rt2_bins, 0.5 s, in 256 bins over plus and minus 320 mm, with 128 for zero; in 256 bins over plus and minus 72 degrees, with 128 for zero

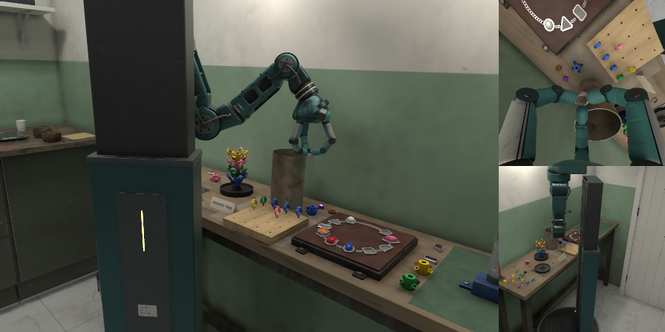R 53 -388 1022, -2 -1 -100, 32 95 -2, 18, tips 0 -17 136, 15 9 136, -15 9 136. Base. Camera -918 -278 1254, 96 5 -27, 6 -100 3

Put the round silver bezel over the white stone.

0 98 97 94 130 126 113 249 128 128 128 128 128 128 128 128 128 128 128 128
